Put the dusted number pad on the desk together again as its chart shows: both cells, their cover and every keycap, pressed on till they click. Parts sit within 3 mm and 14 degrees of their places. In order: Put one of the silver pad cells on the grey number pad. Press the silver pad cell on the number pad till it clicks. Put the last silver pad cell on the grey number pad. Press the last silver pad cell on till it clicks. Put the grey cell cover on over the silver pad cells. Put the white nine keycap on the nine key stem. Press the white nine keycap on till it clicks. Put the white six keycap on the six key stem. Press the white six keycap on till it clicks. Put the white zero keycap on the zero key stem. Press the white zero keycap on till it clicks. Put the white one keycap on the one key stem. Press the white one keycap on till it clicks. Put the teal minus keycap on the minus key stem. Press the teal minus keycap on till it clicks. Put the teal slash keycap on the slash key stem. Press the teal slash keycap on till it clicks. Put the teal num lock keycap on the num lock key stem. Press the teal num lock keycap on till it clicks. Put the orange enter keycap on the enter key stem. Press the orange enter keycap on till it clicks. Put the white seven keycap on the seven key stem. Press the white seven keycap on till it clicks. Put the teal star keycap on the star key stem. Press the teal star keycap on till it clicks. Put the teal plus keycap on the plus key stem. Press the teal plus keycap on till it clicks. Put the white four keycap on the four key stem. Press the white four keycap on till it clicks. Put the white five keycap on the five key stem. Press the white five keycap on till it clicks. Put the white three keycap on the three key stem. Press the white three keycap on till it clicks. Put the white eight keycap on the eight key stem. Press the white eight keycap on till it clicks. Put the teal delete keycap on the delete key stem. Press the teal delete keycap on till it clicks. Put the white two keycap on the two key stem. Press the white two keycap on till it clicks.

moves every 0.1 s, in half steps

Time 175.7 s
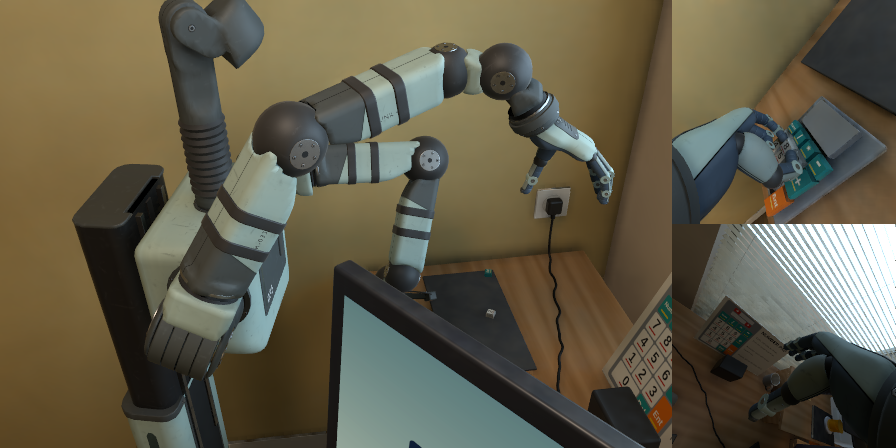C534 R575622458500600500599500485081t513490603i518589604m503590605r489590602e483587437 L518756544500600500513500401008t514476591i516448592m506463553r492465547e535651535

Lt500502500i499498500
L496496498
L496492498t500499499i499500500m500501504r500501504
L496492498t500495499i500504500m500501509r500501508
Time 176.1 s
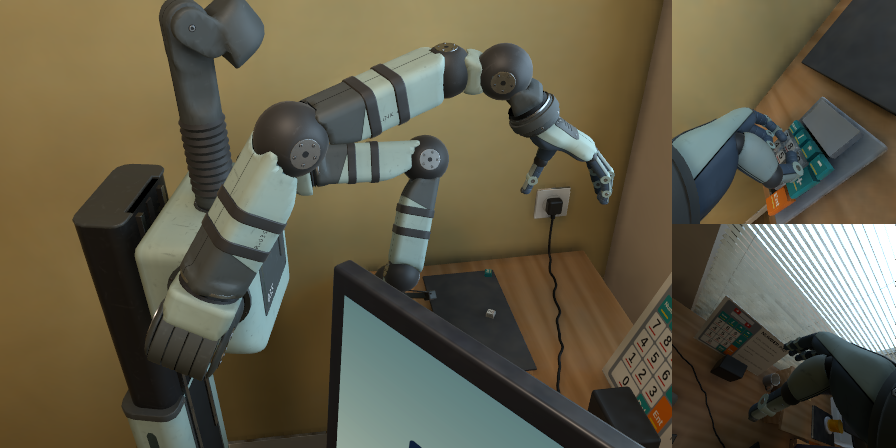C534 R575622458500600500599500485081t513490603i518589604m503590605r489590602e483587437 L518755544500600500513500401009t514476590i515447592m506463555r492466550e535650535

Lt500495500i500505500
Lt500496500i500505500
Li500505500
Lt500498500i500505500
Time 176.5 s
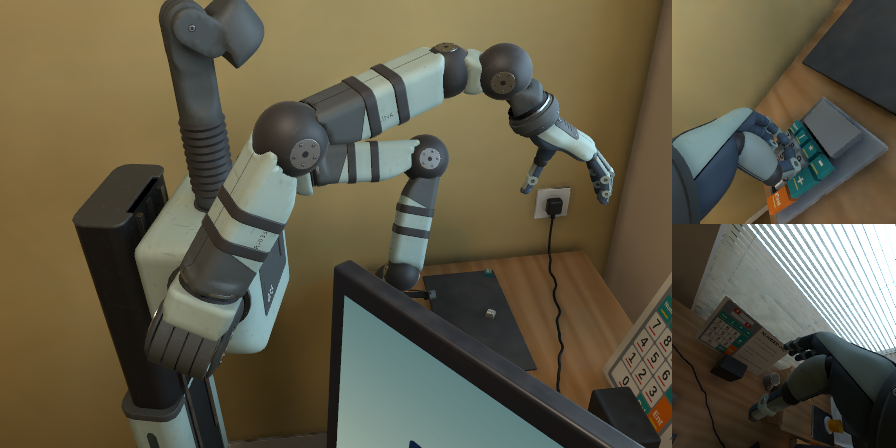C534 R575622458500600500599500485081t513490603i518589604m503590605r489590602e483587437 L517755544500600500513500401000t514472590i515453592m506464562r492466555e535650535

Lt500497500i501505500
Lt500496500
Lt500496500
L498504499t500496500
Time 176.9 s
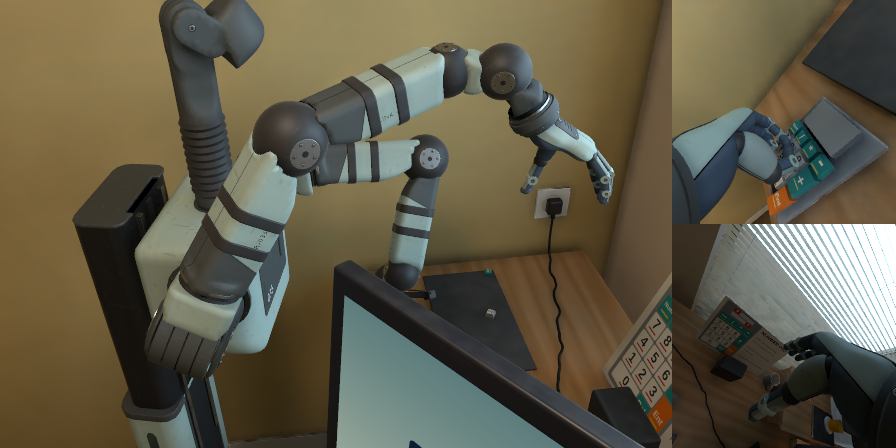C534 R575622458500600500599500485081t513490603i518589604m503590605r489590602e483587437 L517755544500600500513500401000t514468591i516457592m506464562r492466555e535650535

L498510499t500496500
L496514498t500500499i500501499
L497518496t500498498i500503498
L499518497t501496498i501506498m500500498r500500498
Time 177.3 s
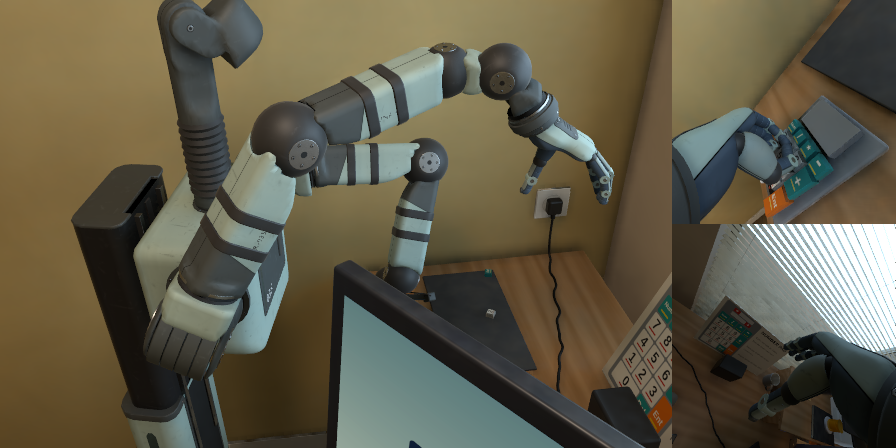C534 R574622458500600500599500485081t513490603i518589604m503590605r489590602e483587437 L517756545500600501513501401000t514467589i516458590m506464562r492466555e535651535

Lt501494498i501506498m500500497
Lr500500498
L499514497m500500497r500500498
Lr500500498
L501502498
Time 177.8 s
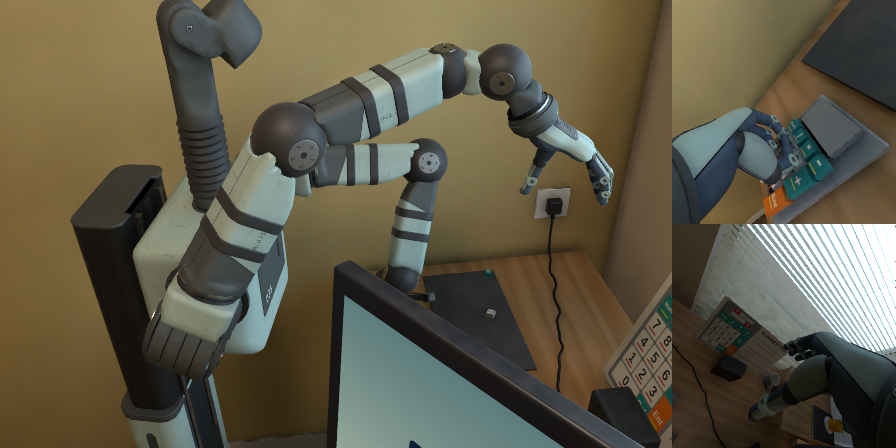C534 R574622458500600500599500485081t513490603i518589604m503590605r489590602e483587437 L517756545500600501513500401000t515467589i518459589m506464558r492466552e535652535

L501488498m500500498r500500498
L510480503t500497499i499503499m500500499r500500499
L518476509t500504501i498496500m500500502r500500502
L534480521t500509502i498488501m499500505r500501504
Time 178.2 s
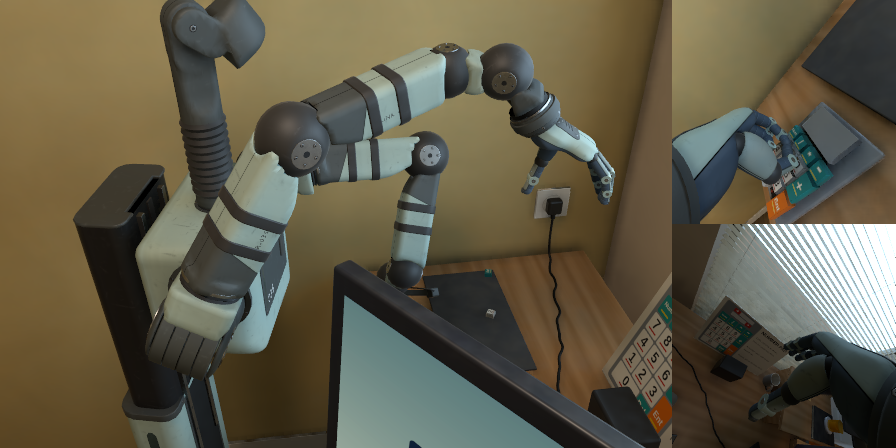C534 R575622458500600500599500485081t513490603i518589604m503590605r489590602e483587437 L519753545500600500513500401000t514467590i517458591m506464557r492466551e534648537

L555484533t500510502i498486501m499500505r500500504
L578488546m500500502r500500503
L593494556t500504499i499495500m500500502
L602496560501502498500
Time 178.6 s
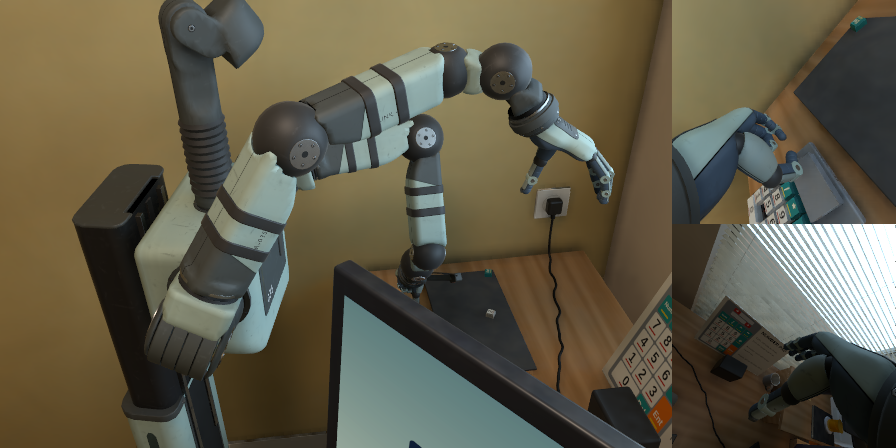C534 R575622458500600500599500485081t513490603i518589604m503590605r489590602e483587437 L534752555500600499513499401010t514477591i515444592m505464561r492466555e533642544

L604496561503504499500
L602496560503510499500
L602496560501516498500
L602498560501524498500
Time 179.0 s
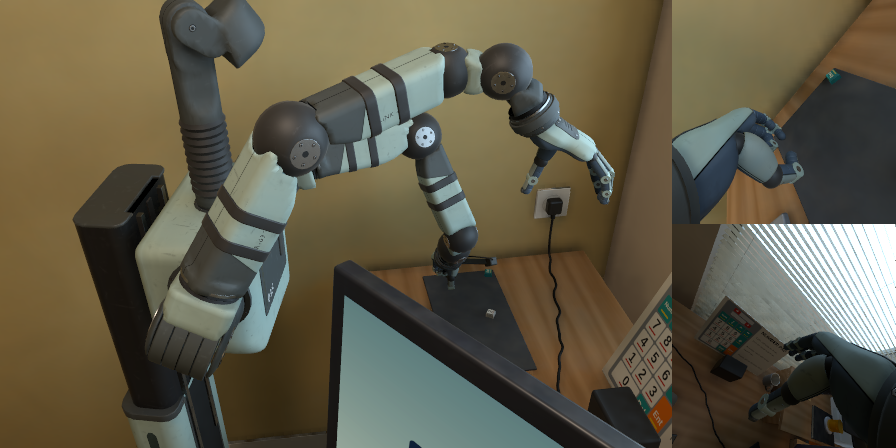C534 R575622458500600500599500485081t513490603i518589604m503590605r489590602e483587437 L556751568500600500507500400011t514478590i515444591m505464563r492466556e532643546

L602502560500528500500
L592506553501530498500
L579510544501528498500
L558512532501520498500
